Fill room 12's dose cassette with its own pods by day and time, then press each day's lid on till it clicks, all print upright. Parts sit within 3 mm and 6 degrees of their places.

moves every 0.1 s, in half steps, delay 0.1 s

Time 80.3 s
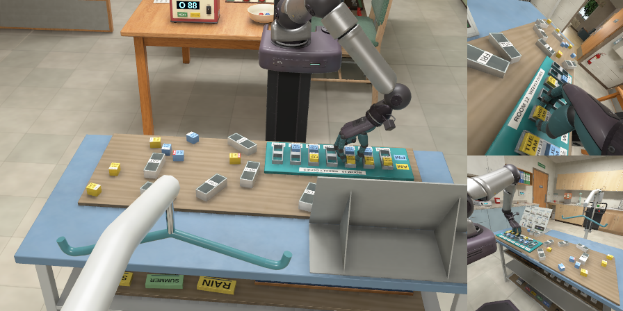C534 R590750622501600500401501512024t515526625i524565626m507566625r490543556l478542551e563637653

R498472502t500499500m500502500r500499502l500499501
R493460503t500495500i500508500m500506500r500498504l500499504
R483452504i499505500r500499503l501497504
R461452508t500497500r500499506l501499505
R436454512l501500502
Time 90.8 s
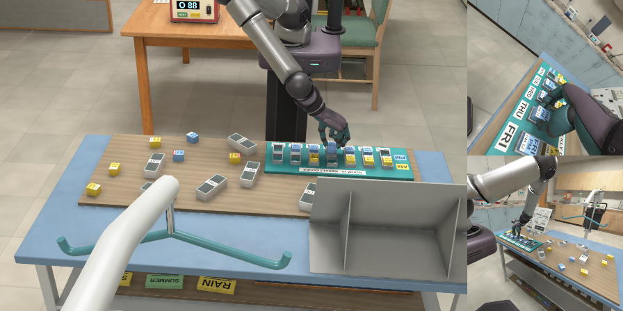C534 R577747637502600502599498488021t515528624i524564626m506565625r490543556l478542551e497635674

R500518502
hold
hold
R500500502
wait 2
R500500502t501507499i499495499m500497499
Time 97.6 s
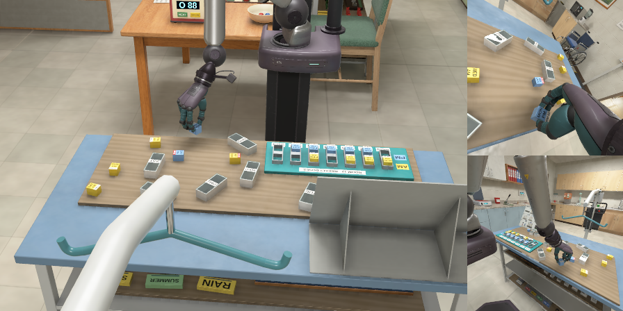C534 R469743661499600500432500427021t515526624i524562626m506563625r490540561l479539555e486615724

R620474478500520500500r500501497l500501498e553466436
R639488474500524500500e542482421
R649496474500526500500e537496408
R653498475502528500500r500501499l500501499e540506396
R658500474502528500500e541516388
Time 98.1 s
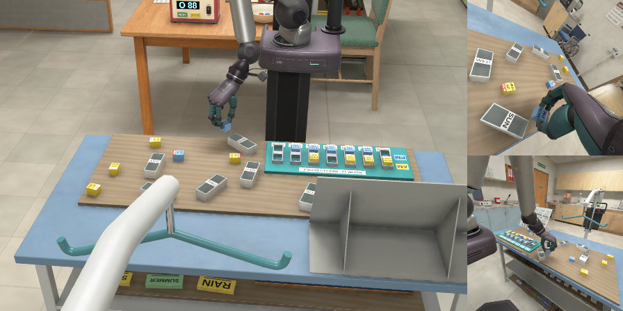C534 R495739655500600500421499438021t515526624i524562626m506563625r490541557l479540552e497607710

R658500474502528500500
R658500474500528500500m500495499r499501499l500501499
R658502474500528500500e562538381
R658502474500528498500e567546384
R658500474500526498500e576550390
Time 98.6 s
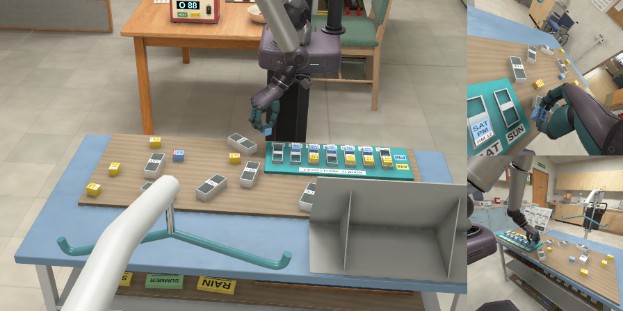C534 R528739649499600500410499456021t515526624i524562626m507563625r490542556l478542551e508612686

R658500474500526500500e585552396
R658500474500526500500
R658500474502528500500
R658500474500528498500
R656500473500528498500
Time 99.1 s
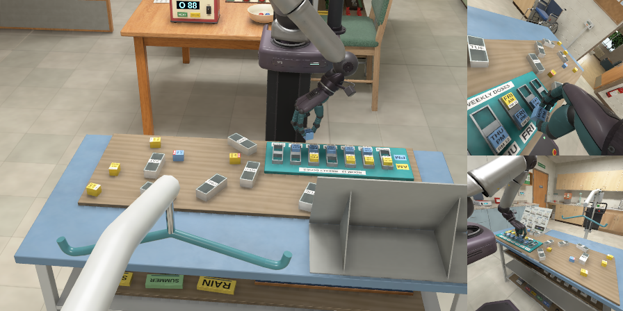C534 R561739643499600500403499475021t515526624i524562626m507563625r490542556l478542551e526623665

R656500473500528498500
R656500473500528500500e613566452
R656500473500526500500
R654500473500526500500
R643500475500526500500
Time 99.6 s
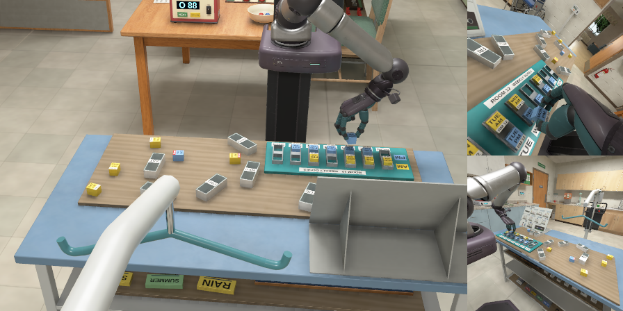C534 R594739637499600501400499495021t515526624i524562626m507563625r490542556l478542551e550636653

R630504478498524498500
R602510484498518498500
R574516488498512498500
R541518493
R517518498500504500500
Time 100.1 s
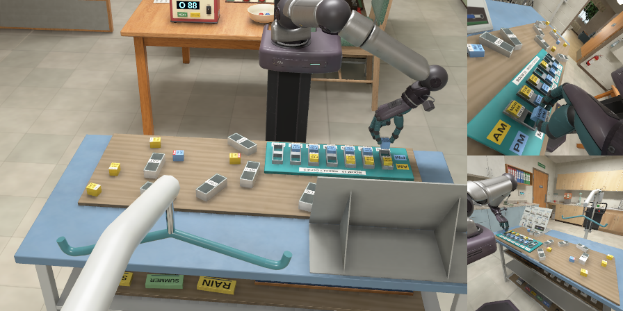C534 R618741633499600501400499509021t515526624i524562626m507563625r490542556l478542551e570647651

R504514501
R500510502
hold
hold
hold
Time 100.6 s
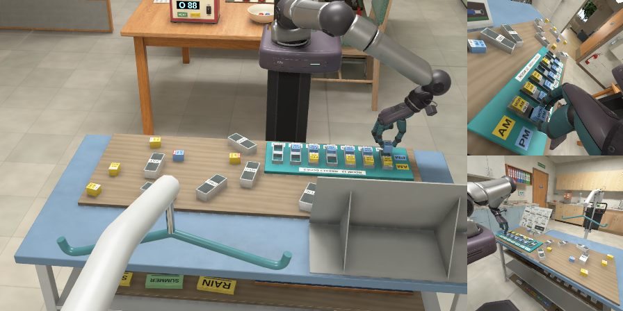C534 R619744633499600501401499510021t515526624i524562626m507563625r490542556l478542551e573650651

hold
hold
R498498502
R495498503
hold
hold
R498498502
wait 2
R496504501498504500500
R496510501496508501500
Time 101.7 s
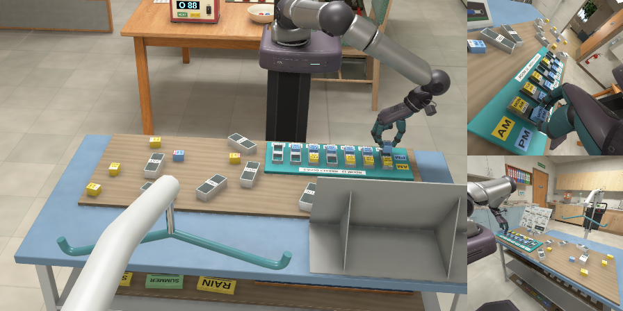C534 R619744633499600501401499510021t515526624i524562626m507563625r490542556l478542551e573650651

R496518501
R498522502
R498526502
R498524502
R498518502
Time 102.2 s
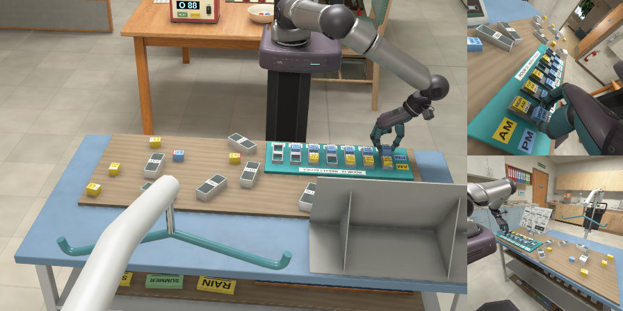C534 R619748632499600499401499514021t514526624i524562626m507563625r490542556l478542551e574652650

hold
hold
hold
R500498502t502509498i499495498m500496498r500501500
R500496502t501503499i500498499m500498499
R500494502t500499500i500501500m500501500r500499500
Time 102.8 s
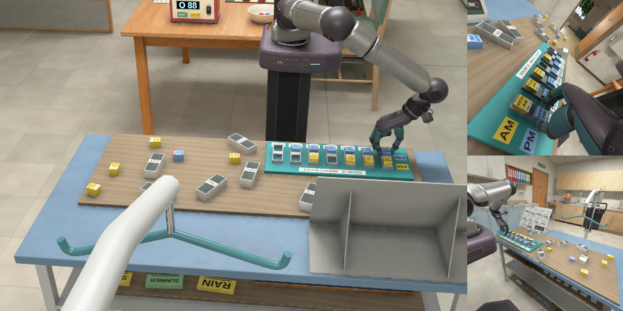C534 R618750632499600499401499514021t515526624i524562626m507563625r490542556l478542551e574654650

R502492502t500497500i500503500m500504500r500499500
R500484502i500503500
R500472500t500499500i500501500m500501500
R495460495500496498500t500495500i500509500m500507500r500499502l500499502
R493452486500492498500t500497500r500499504l500499503
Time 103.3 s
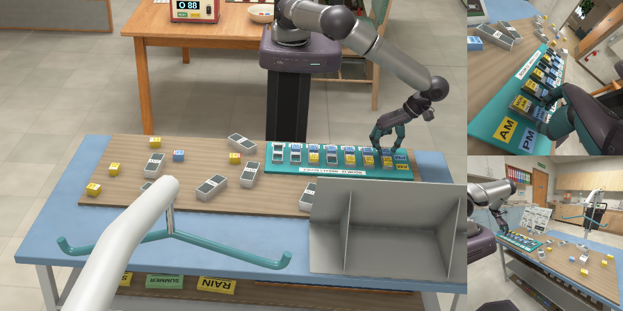C534 R619748632499600499401499514028t515523624i524566626m507567625r490542556l478542551e574652650

R483450467500482500500l501498506
R473456447500468500500i500502500r500499506l501499504
R459470417500452500500l500500502
R448484392500438500500r500500504l500500502
R441494372500428498500r500500502
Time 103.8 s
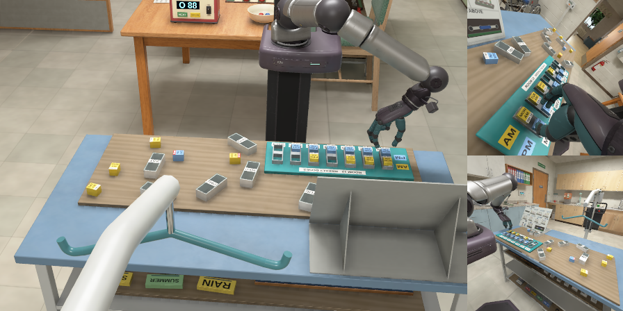C534 R615739624500600499400500497038t515520624i524574626m507574625r490540563l478540556e569646651

R435498362500422498500r500500502
R432506358500418500500l500500501
R432514356498418500500
R437520363498422500500
R442522376498428500500
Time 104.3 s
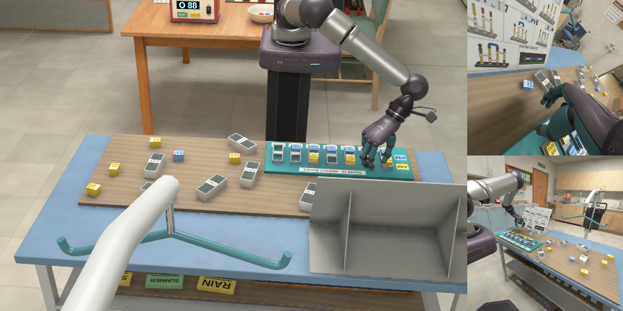C534 R602740595500600501416501445038t515520624i524574626m507574625r490540566l478540558e557644650

R454522404498442500500l501499501
R464522431498458500500
R480522461498476500500
R490518481
R497516497
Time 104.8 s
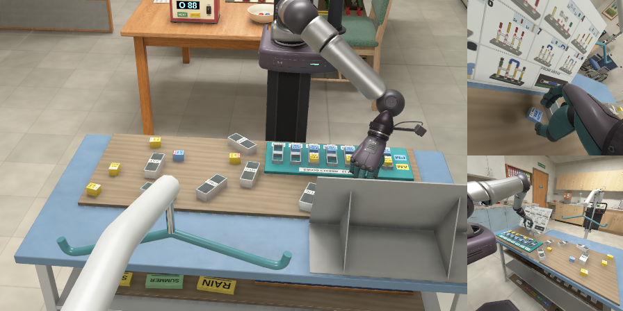C534 R593745576500600501443501418038t515520624i524574626m507574625r490540566l479539559e547648648

R500510502
R500506502
hold
hold
hold
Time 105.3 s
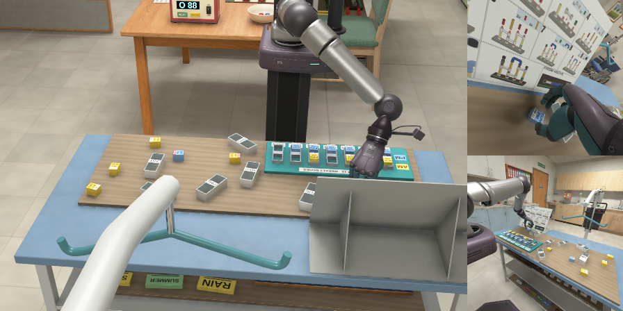C534 R593747575500600500445500417038t515520624i524574626m507574625r490540566l479539559e547649648

R497516503
R497534503t500504500i500494500m500495500
R497538503
R498528502t500504500i500494500m500495500
Rt500503500i500494500m500495500
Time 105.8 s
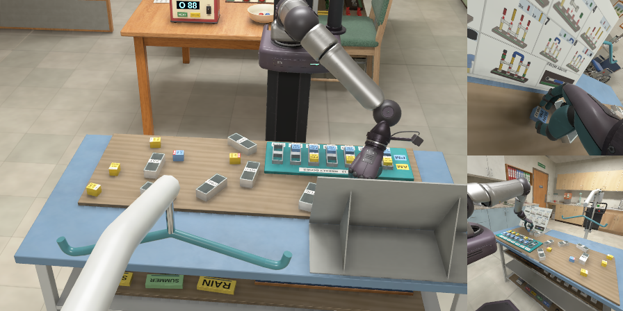C534 R593752575500600500445500417030t515524624i524569626m507569625r490540566l479539559e548652647

Rt500503500i500494500m500495500
Rt500503500i500494500m500495500
Rt500499500i500499500m500495500
Rt500502500i499497499m499499499
R500496502t501508498i499495498m499498498r500501499l500500499
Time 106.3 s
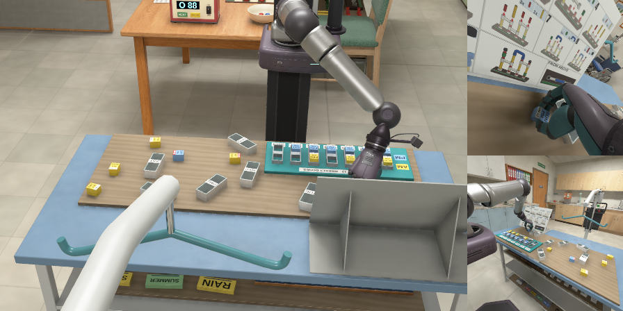C534 R593753575500600500445500417024t515524624i524563626m507563626r490540566l479539559e548653647

R500486502t501513497i499494498m499497498r500500497l500500497
R497470503t501514496i499494498m500495498l501500497
R494454507500496500500t501513497i499493498r500500497
R489442512500492500500r500500497l501501498
R478436524500480500500l501500498e448448521
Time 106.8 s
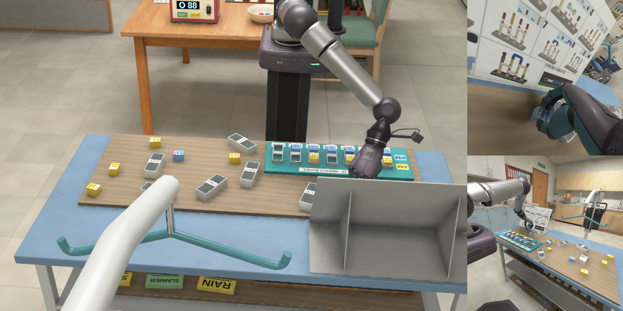C534 R593748575500600500446500416021t515527624i524563625m506564625r490540563l479539556e547650647

R463438539500466500500r500500497l500500498e426436530
R445454561500446498500l500500498
R429472578500430498500r500501497l500500498
R419486595500418498500
R414494602500412500500r500501498l500501498
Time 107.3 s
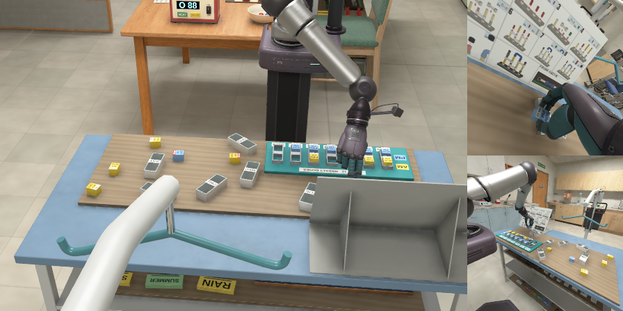C534 R583739585500600500476500403021t514527624i524563625m506564625r490540559l479540553e531637655

R412498607500410500500
R412500609500408500500e399450592
R412502609502408498500r499501499l500501499e439436589
R410502607500408498500e506414573
R409498603498408498500e549410554
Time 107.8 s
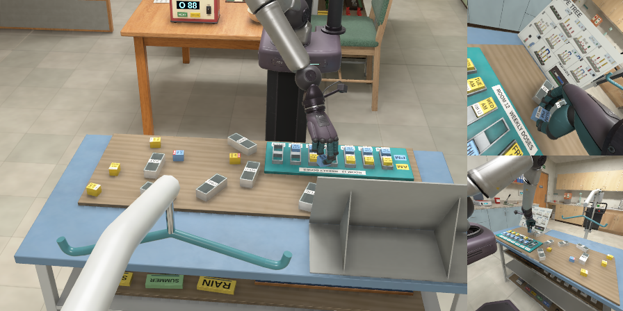C534 R565739608499600501541501409021t514527624i524563625m506564625r490541557l478541551e509624673

R410494599497408497500r500502499e553428539
R409496603500408498500
R410498607504408501500
R412502601504414501500
R420504591502422500500
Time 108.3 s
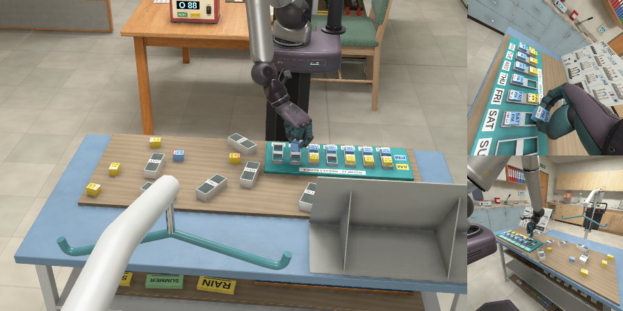C534 R547738628500600499588499453021t514527624i524563625m506564625r490543556l478541551e514611682

R435512571502438500500
R454516551502454500500
R473520529502472500500
R487520511
R495516503
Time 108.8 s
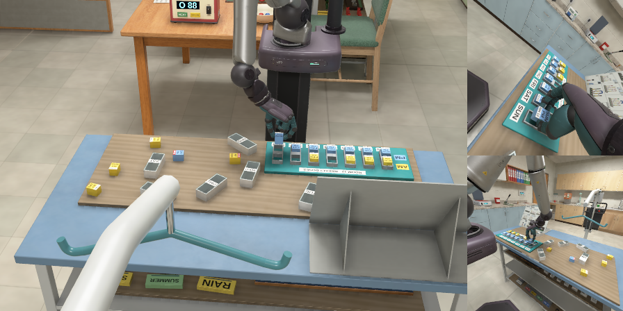C534 R536741641500600500599500489021t514527624i524563625m506564625r490543556l478541551e510613683

R500512502
hold
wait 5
R502500500
hold
hold
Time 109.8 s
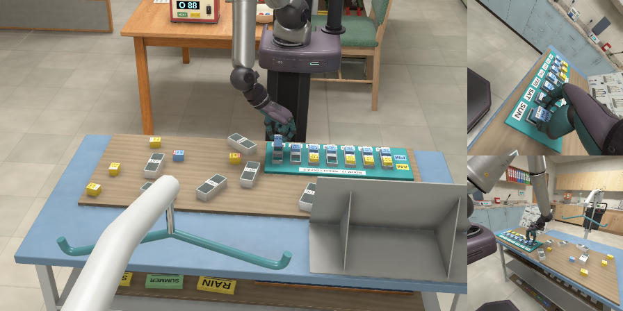C534 R536743641500600501599500490021t514527624i524563625m506564625r490543556l478541551e509615682

R502508500500504500500
R502516500502508500500
R502524500
R500526500
R500526502
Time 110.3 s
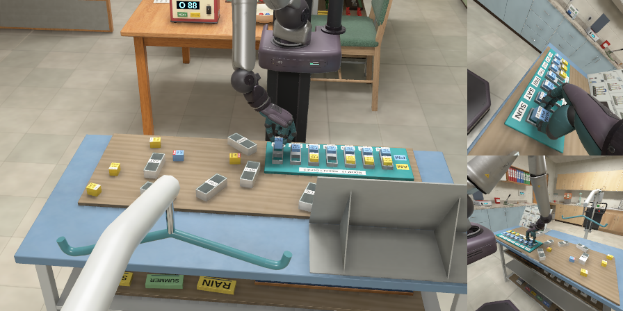C534 R536746641500600501599500487021t514527624i524563625m506564625r490543556l478541551e508616681

R500524502
R500516502
hold
hold
hold
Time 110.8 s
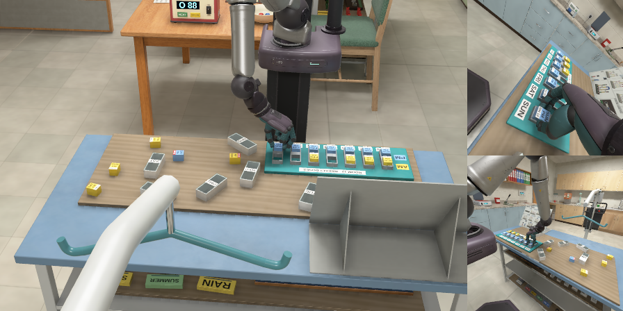C534 R536750641500600502599500487021t514526624i524562625m506563625r490543556l478541551e506620679

Rt501509498i499495498m500497499
Rt500503500i500498500m500499500
R500496502t500499500i500501500m500501500
R500494502t500497500i500503500m500503500
R500484502
R498474502t500501500i500500499m500500499
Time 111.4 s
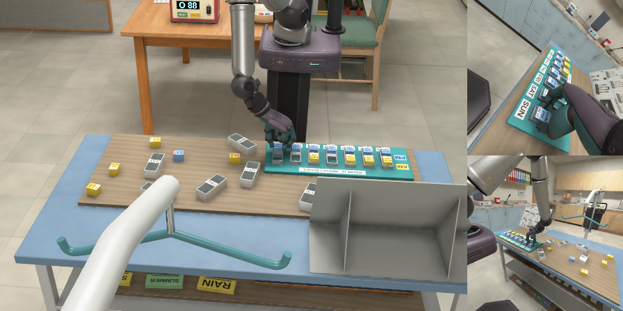C534 R536750641500600502599500487025t514524624i524564625m506565625r490543556l478541551e506619679

R493460503500502500500t500496500i500508500m500507500r500498504l500500502e520470519
R485452505500506500500t501497500r500499503l500499503
R466452507500514500500r500498507l501498506
R442456510500524500500r500500504l500499503
R409470514500536500500t500499500r500500504
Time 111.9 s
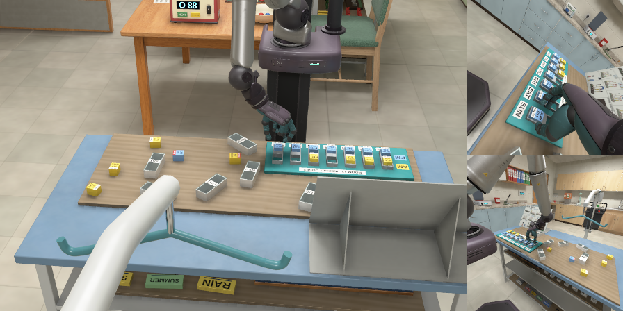C534 R534742641500600501599500483037t515521624i524573625m507573625r490542560l478540554e509614683

R383484519500546500500r500500502l500500502
R360494522500554502500r500500502
R352498522498560502500e457502546
R347500523498562502500r500499501l501500502
R345500525498562500500r500499501
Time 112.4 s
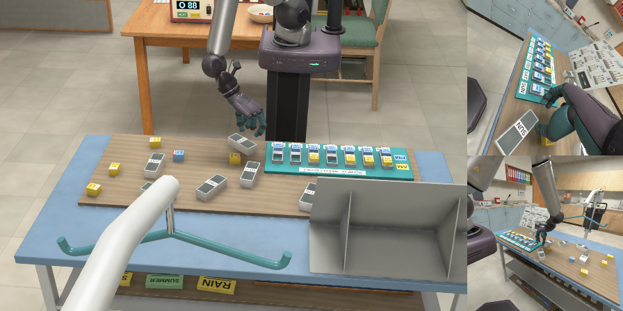C534 R509739644500600501588500452038t515520624i524573625m507573625r490541564l478540558e502611694

R345500525500562500500
R345498525500562502500r500500501
R345498523500562502500
R345500525500562502500
R345506525500560502500e463528518
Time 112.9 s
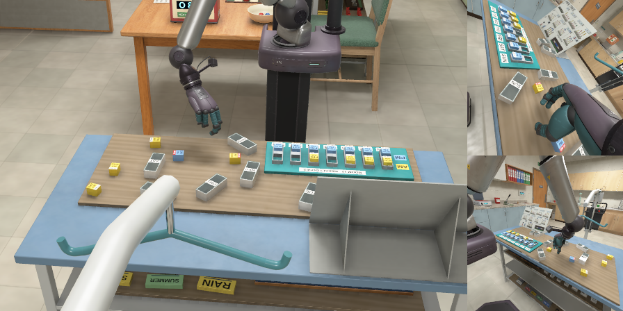C534 R477739649501600501558500418038t515520624i524573625m507573625r490541566l479540559e493614702

R349514525500560502500e462536512
R358518521500558502500e461540508
R370522520500552502500e463540508
R398522516500542502500e468536505
R426522512500530502500e475532503
